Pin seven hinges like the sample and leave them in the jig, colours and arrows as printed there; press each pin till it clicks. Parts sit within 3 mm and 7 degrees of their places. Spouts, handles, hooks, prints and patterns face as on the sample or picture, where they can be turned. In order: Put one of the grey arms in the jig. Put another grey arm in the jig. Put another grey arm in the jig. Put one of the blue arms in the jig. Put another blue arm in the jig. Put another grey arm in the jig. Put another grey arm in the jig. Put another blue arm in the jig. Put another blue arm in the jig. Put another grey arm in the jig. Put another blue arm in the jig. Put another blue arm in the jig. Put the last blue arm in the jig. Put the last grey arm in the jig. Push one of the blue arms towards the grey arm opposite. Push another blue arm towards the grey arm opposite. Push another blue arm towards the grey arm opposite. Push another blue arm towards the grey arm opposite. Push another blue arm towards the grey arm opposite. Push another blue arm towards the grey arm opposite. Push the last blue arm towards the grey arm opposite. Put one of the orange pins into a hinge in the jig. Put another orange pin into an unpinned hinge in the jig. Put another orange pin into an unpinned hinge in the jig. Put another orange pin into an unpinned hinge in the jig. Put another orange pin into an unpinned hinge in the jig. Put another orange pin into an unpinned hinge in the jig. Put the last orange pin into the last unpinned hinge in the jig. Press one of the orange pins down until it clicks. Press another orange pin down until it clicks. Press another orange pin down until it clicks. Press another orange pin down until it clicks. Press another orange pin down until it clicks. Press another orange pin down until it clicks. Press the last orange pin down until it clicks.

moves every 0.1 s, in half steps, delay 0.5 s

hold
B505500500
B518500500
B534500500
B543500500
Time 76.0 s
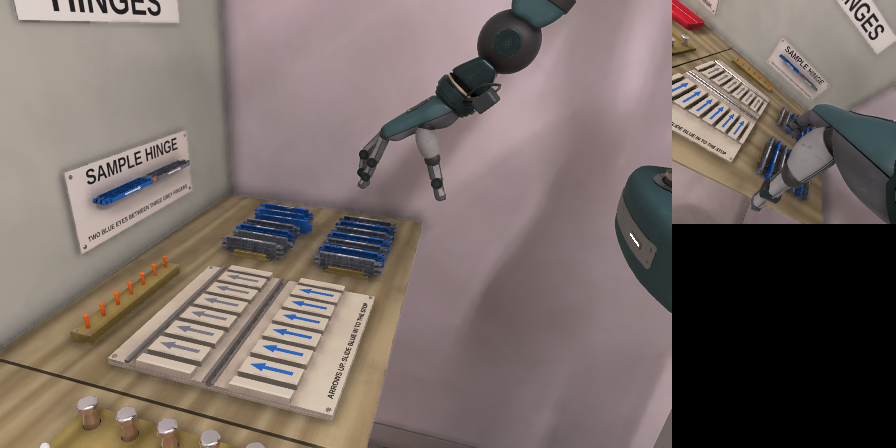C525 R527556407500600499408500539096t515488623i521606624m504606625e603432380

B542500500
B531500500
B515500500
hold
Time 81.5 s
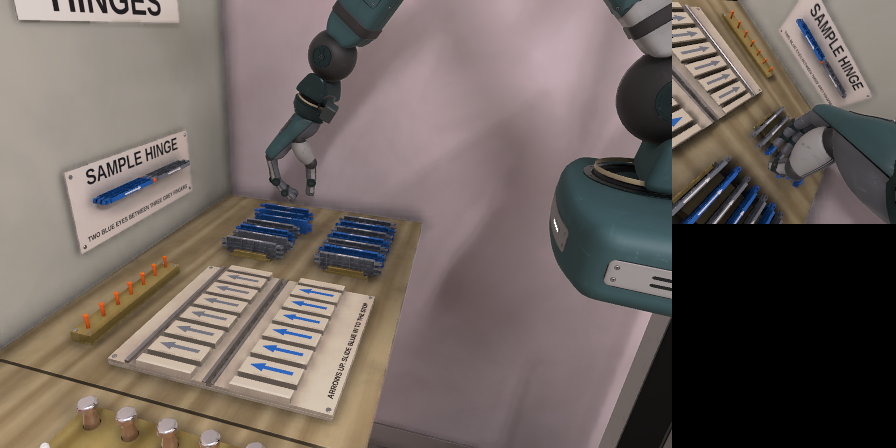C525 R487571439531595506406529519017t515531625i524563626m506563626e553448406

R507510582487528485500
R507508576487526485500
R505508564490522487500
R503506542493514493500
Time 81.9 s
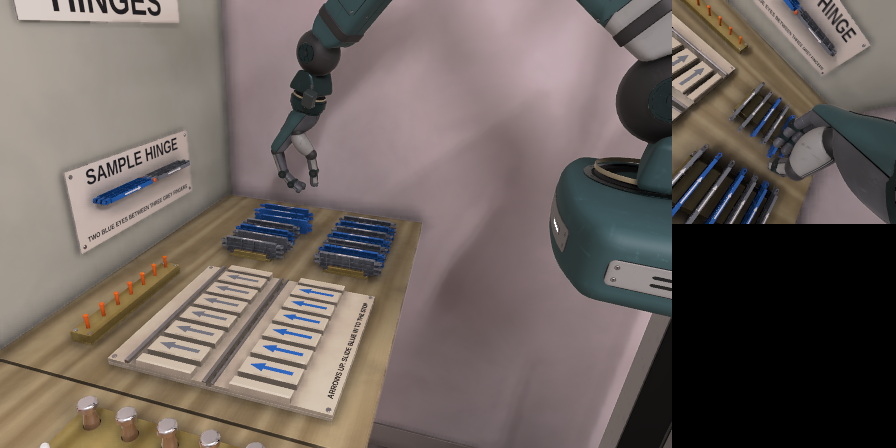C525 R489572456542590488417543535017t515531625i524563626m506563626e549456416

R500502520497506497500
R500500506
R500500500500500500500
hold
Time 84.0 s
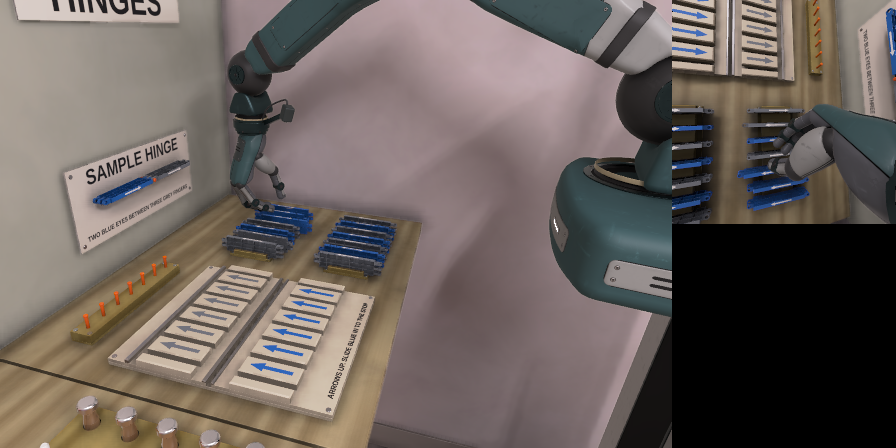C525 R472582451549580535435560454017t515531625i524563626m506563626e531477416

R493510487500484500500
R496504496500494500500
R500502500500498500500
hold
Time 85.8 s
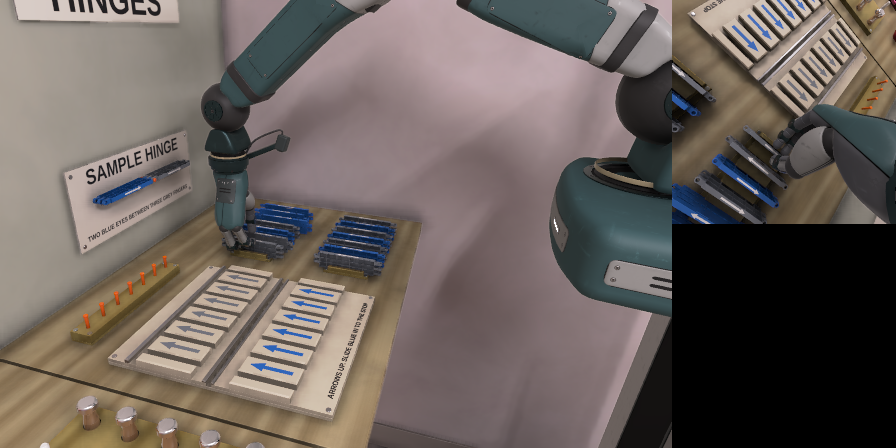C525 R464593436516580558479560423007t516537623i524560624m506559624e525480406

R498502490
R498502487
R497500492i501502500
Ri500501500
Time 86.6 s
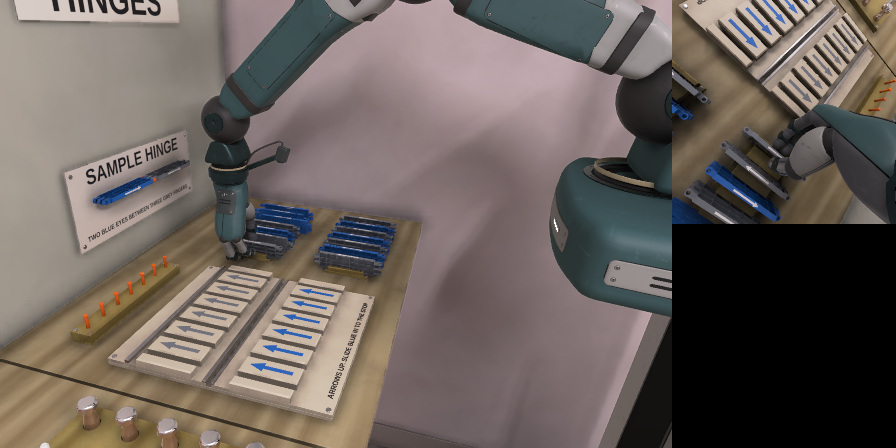C525 R464597434516580558479560423014t515532624i524561626m506561625e524482406

R501504504t500503500i500494500m500495500
Rt500499500i500494500m500495500
Ri500499500m500495500
Rt500506498i500498498m500499499
Rt501509497i499498498
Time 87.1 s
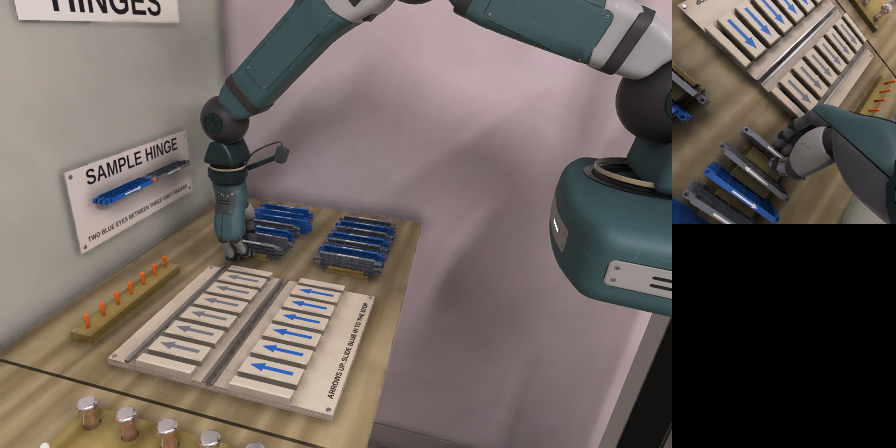C525 R464597434516580558479560423012t515533624i524560626m506560625e524483406

hold
Rt500507499m500498499
Rt500505499i499496499
hold
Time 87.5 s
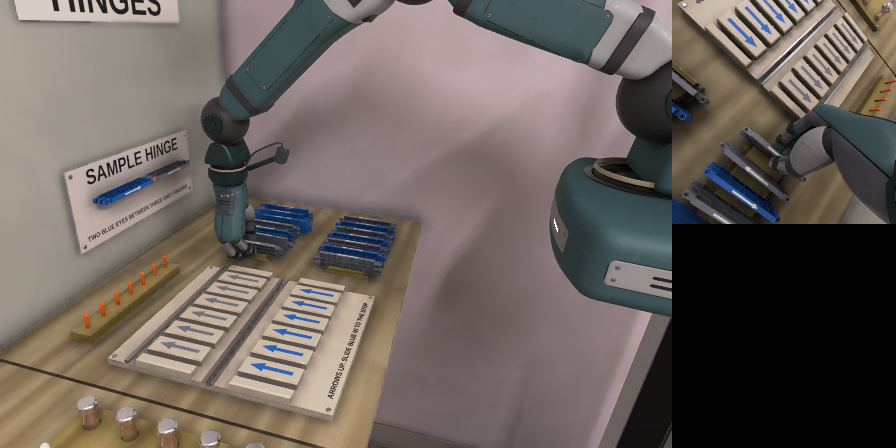C525 R464597434516580558479560423007t515533625i524554626m506554626e524483406

hold
R500496500
R499492496
R498488493
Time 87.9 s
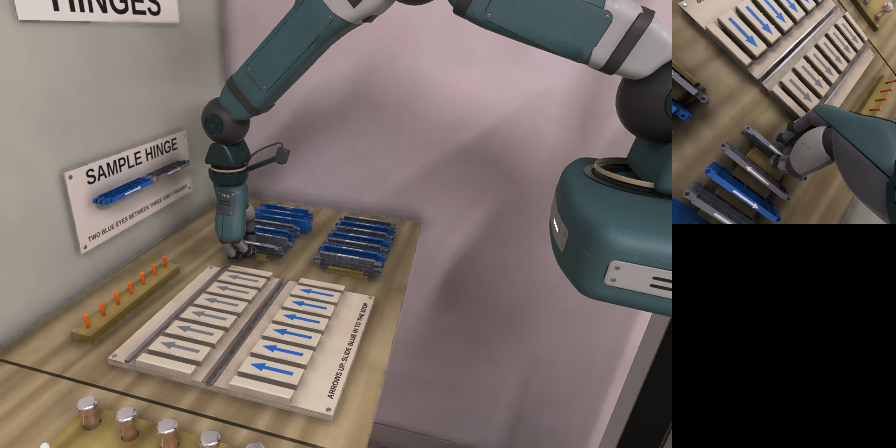C525 R464597434516580558479560423005t515536624i524555625m506556625e524483406

R498486493
R498480493
R498472493
R498456487
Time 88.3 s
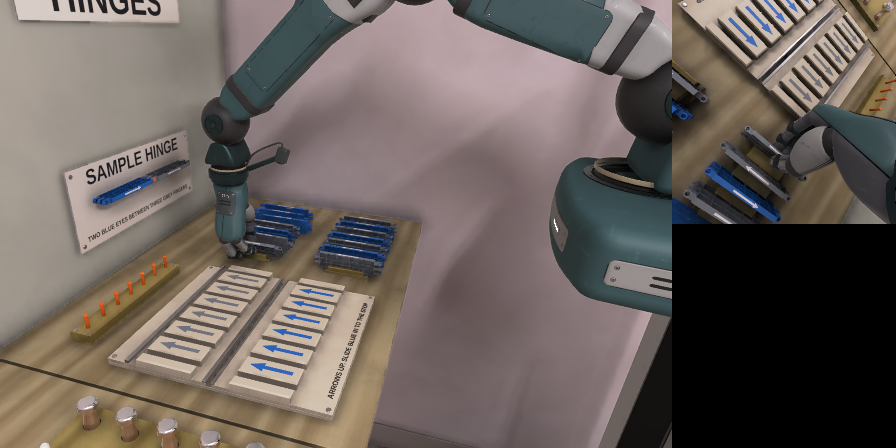C525 R464597434516580558479560423005t515536624i524555626m506556625e524483406

R500448475
R501454445
R500470417
R499486401
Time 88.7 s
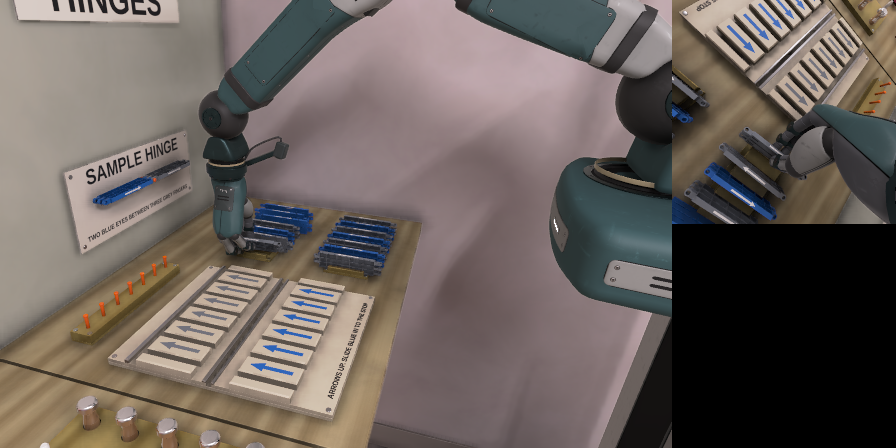C525 R463594433516580558479560423004t515536624i524555625m506556625e525481405

R497496397
R499504398
R500514402
R500526431
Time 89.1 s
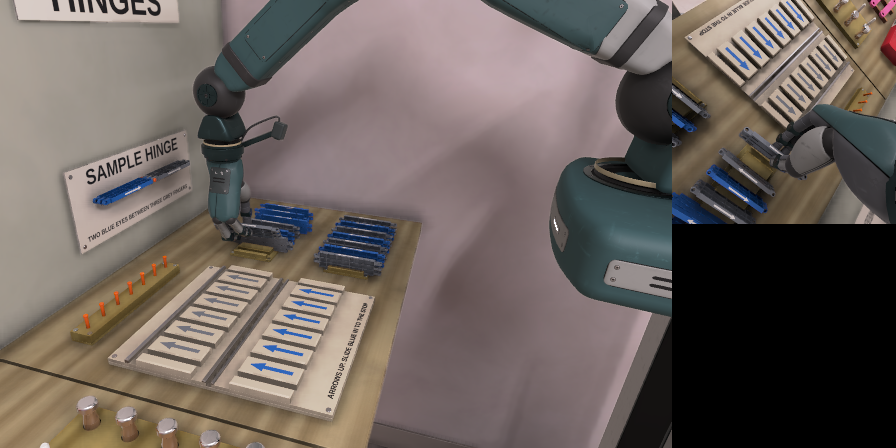C525 R463584427516580558478560423004t515536624i524555625m506556625e527474401

R499532460
R498524482
R500512492
Rt502506499i500497499m500497498
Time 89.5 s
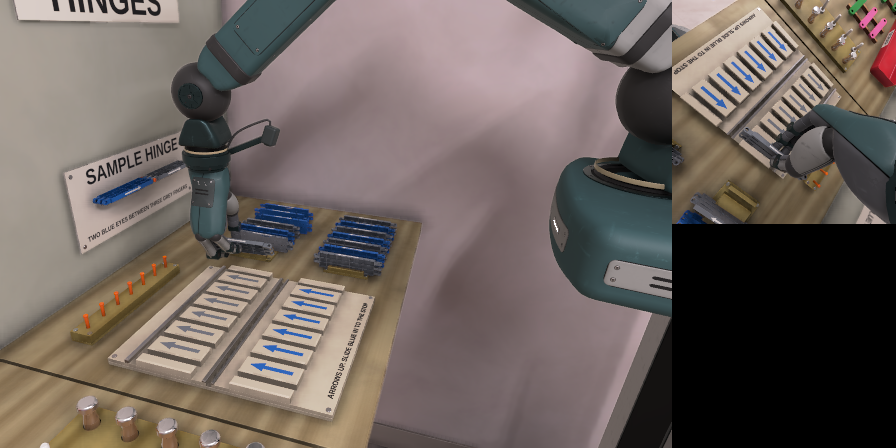C525 R462583405516580558479560423004t515536624i524555625m506556625e527470390

hold
hold
R503510511500504500500
R506520523500506500500
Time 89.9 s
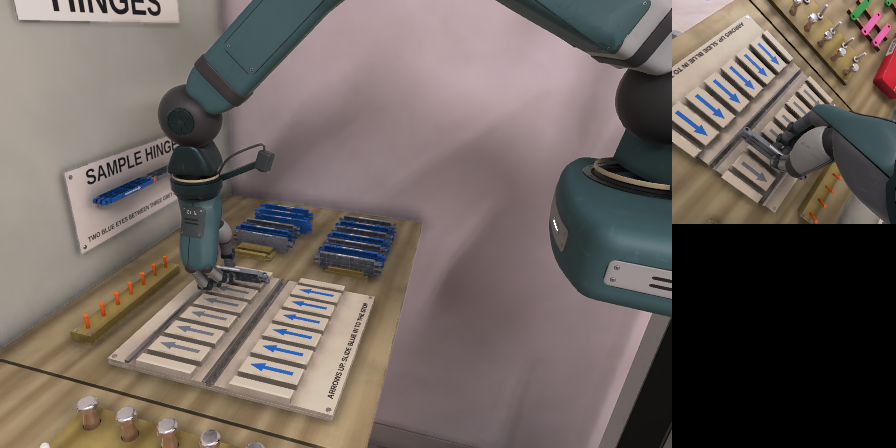C525 R462588394516580558479560423004t515536624i524555625m506556625e525473385

R506522523500506500500
R504516515
R503510508
R501506504
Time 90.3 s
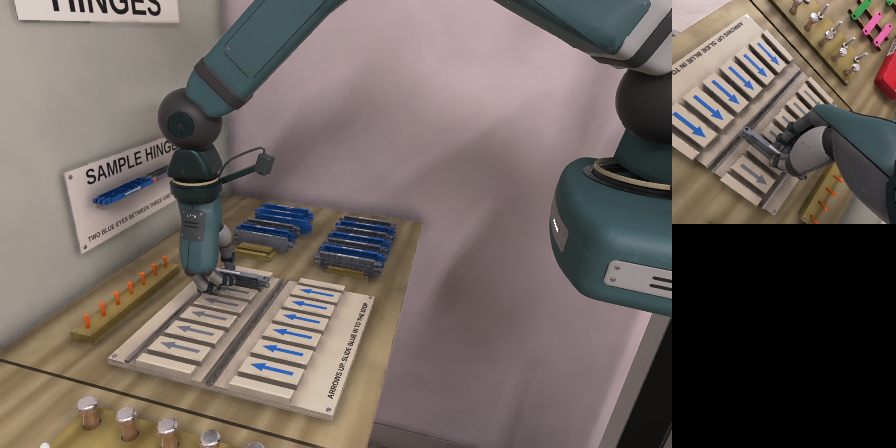C525 R462589394516580558479560423004t516536625i524555626m507556625e525473385

R500502503
hold
hold
hold
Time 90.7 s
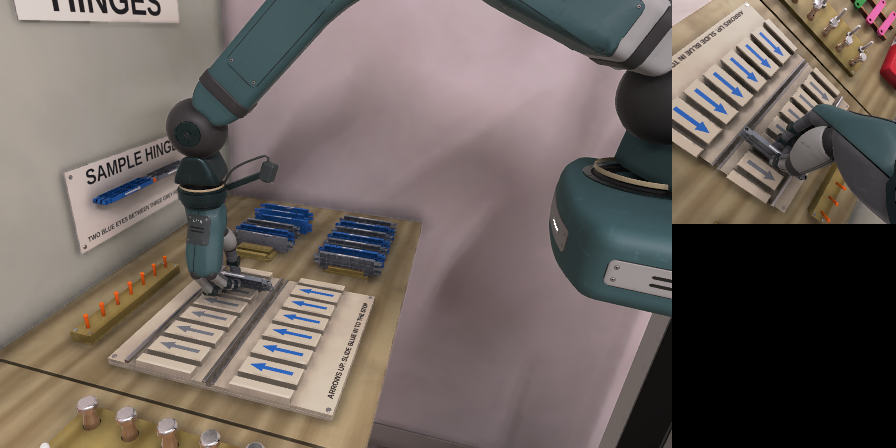C525 R464593398518580557476560424004t516536625i524555626m507556625e524475387

R500500503t500503499i499498499m500499499
R501500504t499500500i499500500m500500501
R503500506500498500500t500498500i500502500m500502500
R503498506500496500500t500496500i500504500m500504500
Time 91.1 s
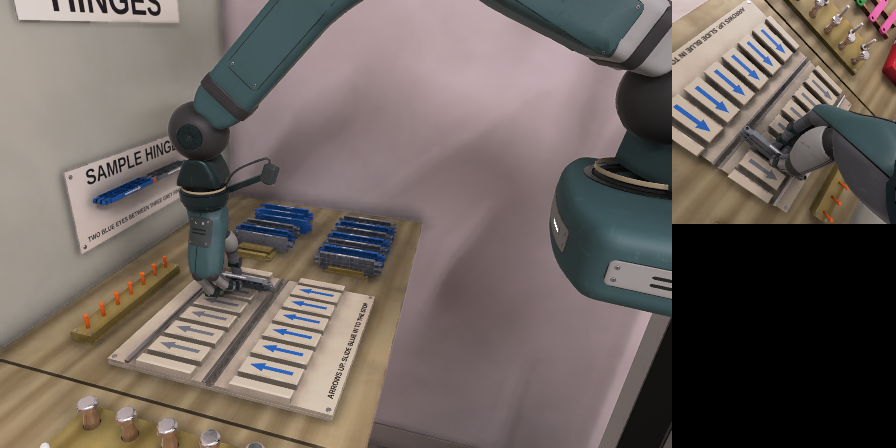C525 R464593399518580557476560424004t516536625i524555626m507555625e524476387

R502498507500496500500t500494500i500508500m500507500
R503500508500496500500t500496500i500506500m500505500
R504500510500496500500
R503500511
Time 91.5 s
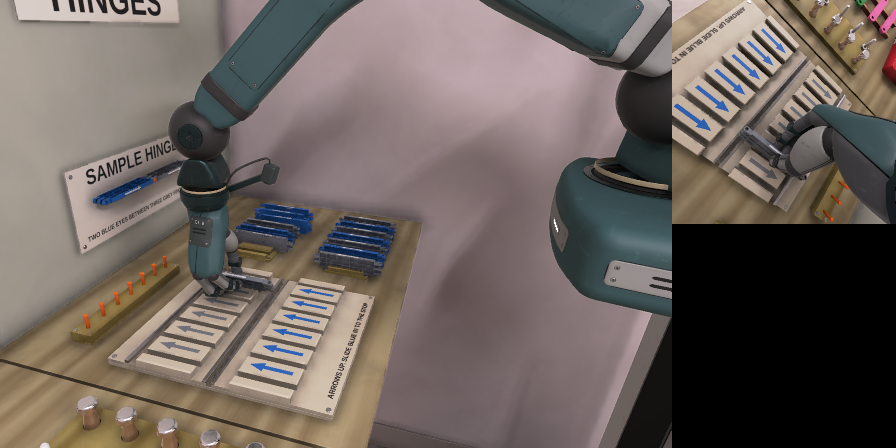C525 R464593399518580557476560424005t515536625i524555626m507556625e524476387

R503500508
R502502507
hold
hold
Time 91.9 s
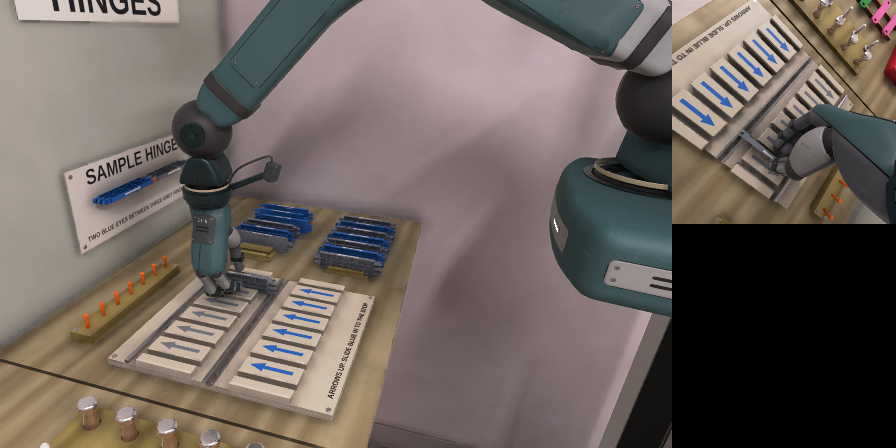C525 R464593400517580558478560423017t515530625i524562626m507562625e524475388

hold
R500492494t500505499i500498500m500499500
R498484490t500509498i499496499m499497499
R497476492t500501500i500498500m500499501
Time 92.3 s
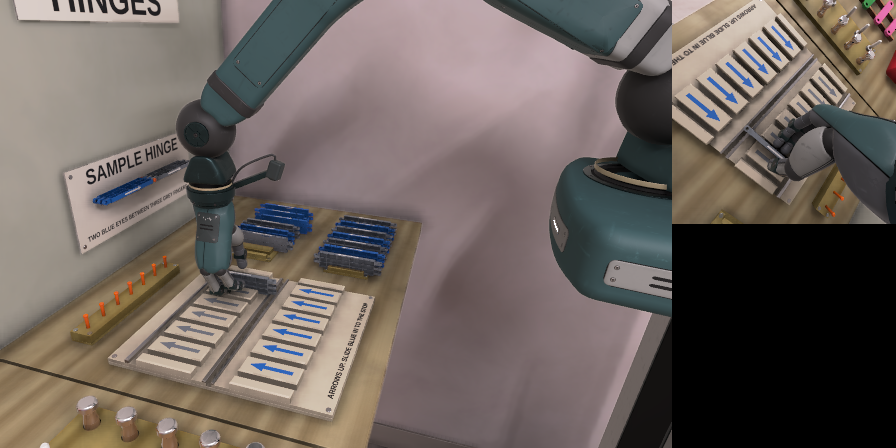C525 R465593402516580558479560423018t515530625i524563626m507563625e524475389

R503472497
R523474511500498500500m500500501
R550478526
R574486541500498500500
R590494551500498500500
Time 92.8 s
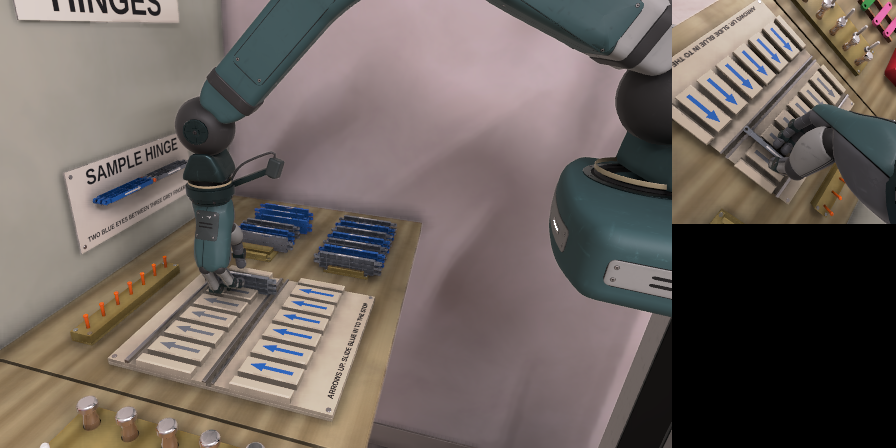C525 R465592402516580558479560423012t515534624i524561625m507561625e525474388

R597500555
R600500555
R598500554
R593502551
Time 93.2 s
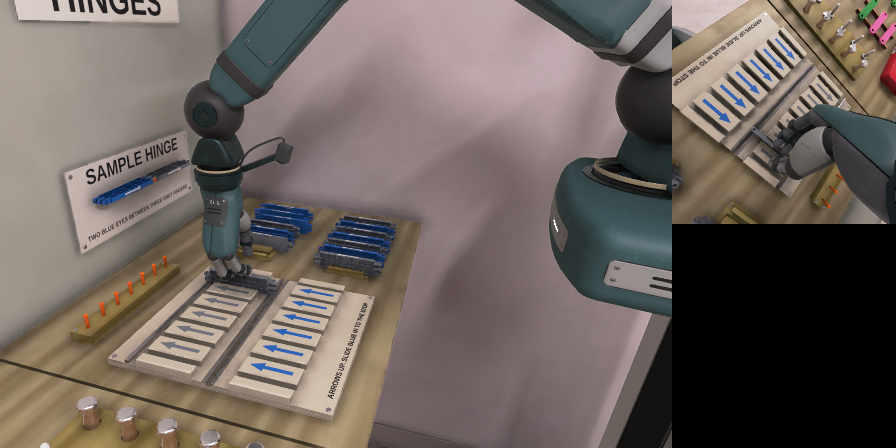C525 R469587403515580558480560423013t515533625i524561626m506561626e529468389

R573510540499502499500
R551516528
R527514515500502500500
R511508508500502500500
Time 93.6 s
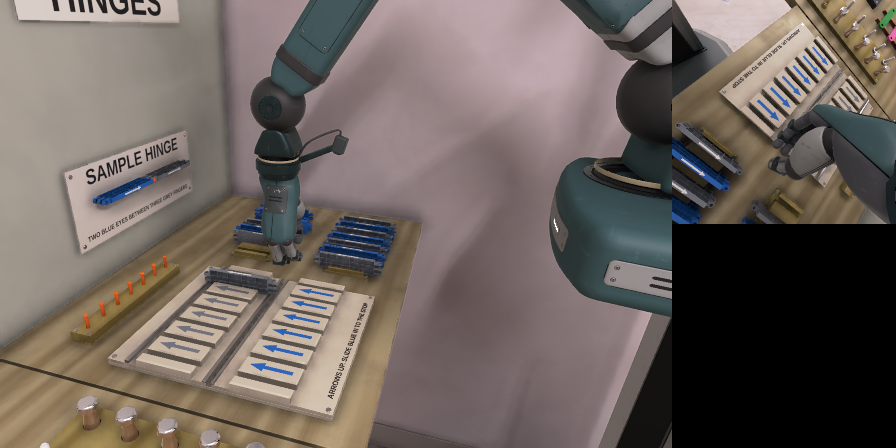C525 R489586415514580558480560423014t515532625i524561626m506561626e538458395

hold
R500500500
hold
hold
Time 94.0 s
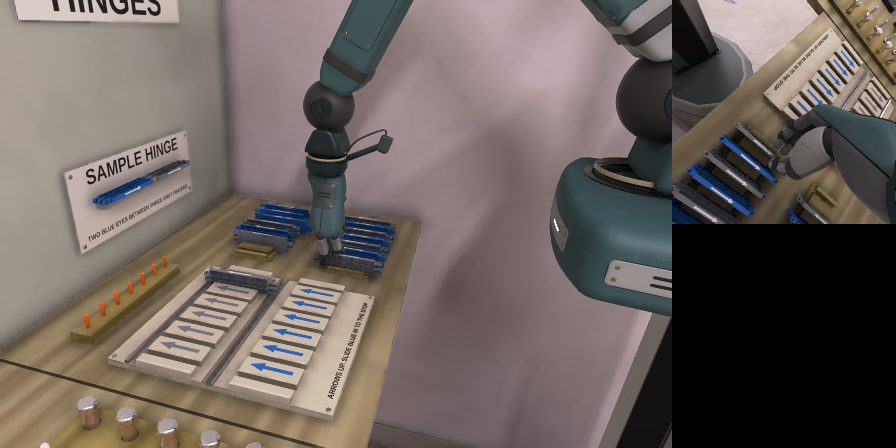C525 R505588423515580558480560423014t515532625i524561626m506561626e544454401

hold
R507512498
R513524496
R513528496
R508524497
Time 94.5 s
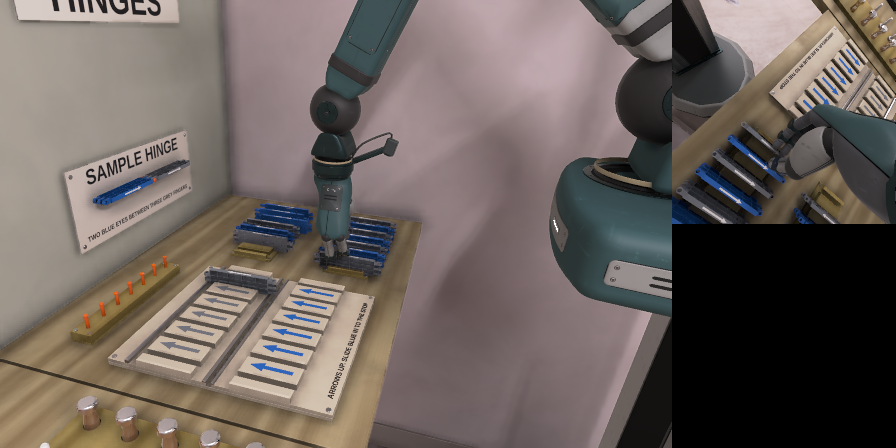C525 R507589424516580558479560423014t515532625i524561626m506561626e544454402

R503518500
R501514501
R500510500
R499506496
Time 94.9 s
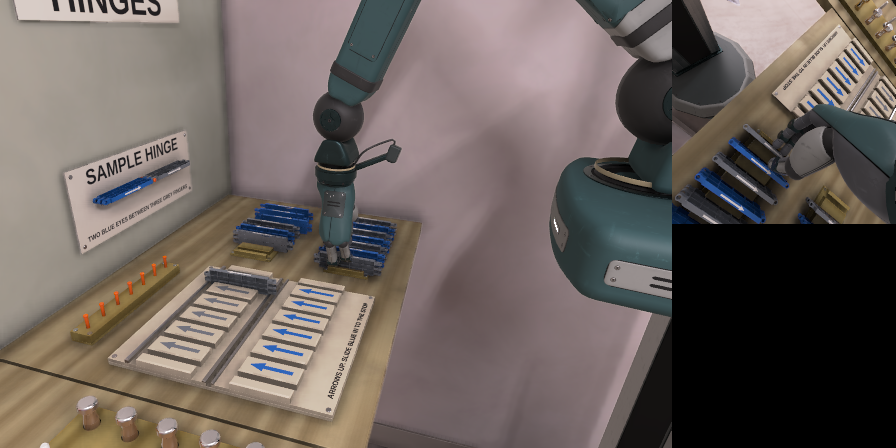C525 R508592423516580558479560423014t515532625i524561626m506561626e543455402

R497504492
R497502489
R498500490i500501500
Ri500501500
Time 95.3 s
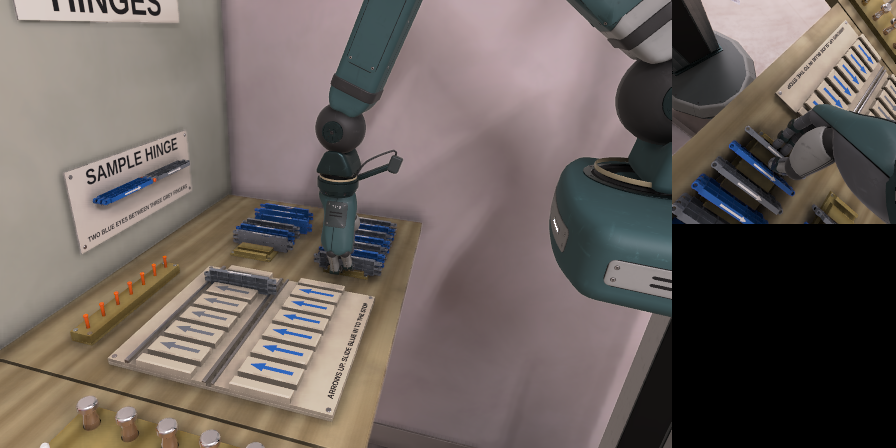C525 R509596423516580558479560423014t515532625i524561626m506561626e541457403

hold
hold
R500502503t500506500i500495500m500494500
R501504504
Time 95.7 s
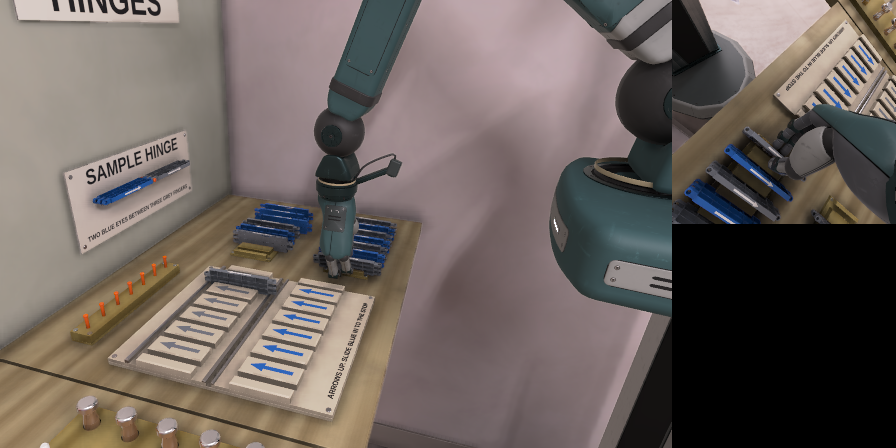C525 R508597422516580558479560423013t515532625i524560625m506561626e540458402

R501504504t500506500i500494500m500494500
Rt500500499i500494500m500499500
Ri500494500m500499499
Rt500507498i499498499m500496498
Rt500511498i499498498m500495498
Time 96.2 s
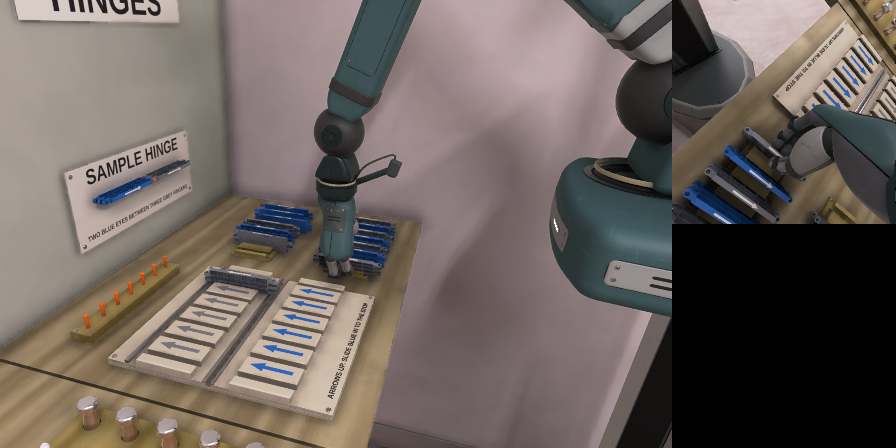C525 R509597422516580558479560423009t515534625i524559626m506558626e540458402

Rm500496499
Rt501508498
hold
Rm499496498
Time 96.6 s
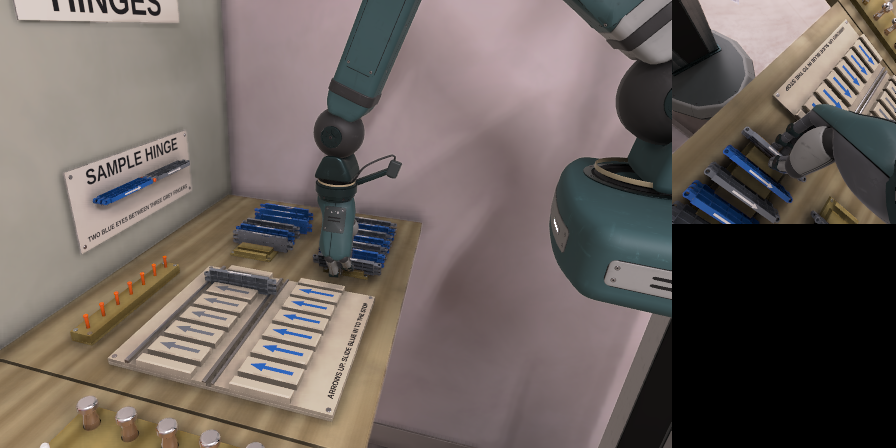C525 R508597422516580558479560423006t515534625i525554627m506555626e539458402

R500498500
R500494497
R499488496
R498484493
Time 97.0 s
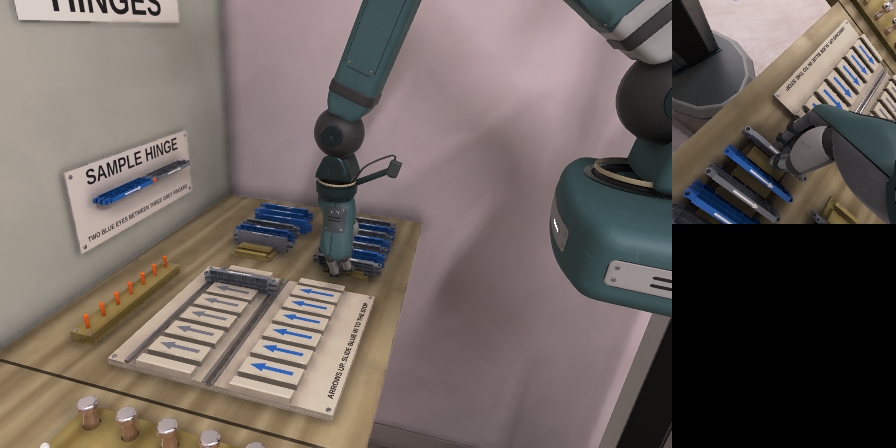C525 R509597422516580558479560423004t515536625i524556626m507555626e539458402

R498478493
R496472493
R490460490
R480450483
R459456468500498500500
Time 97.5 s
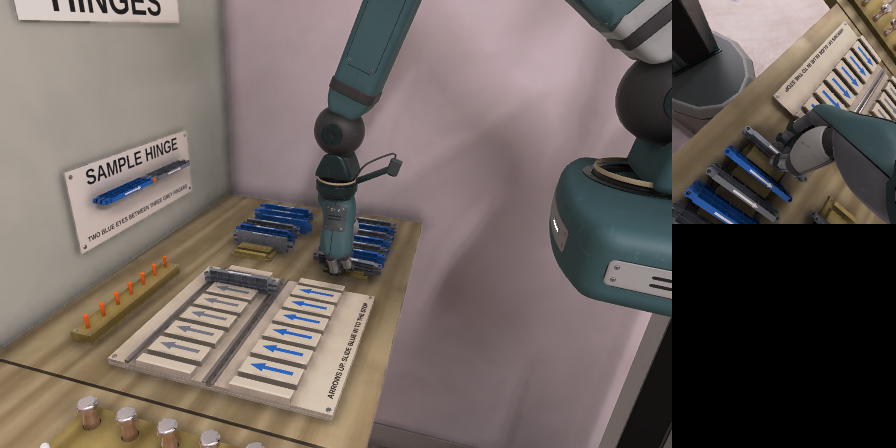C525 R508596421516580558479560423004t515536625i524556626m506555626e540457402

R434468453500496500500
R421486443
R417496439500498500500
R417500439500498500500
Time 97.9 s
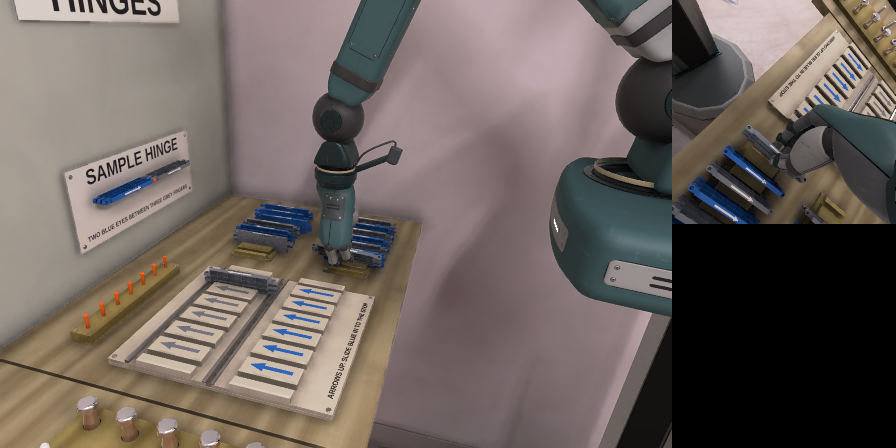C525 R507590420515580558479560423004t515537625i524556626m506555626e543453399

R417500439
R417500439500500500500
R417502442500502500500
R419508443500504500500
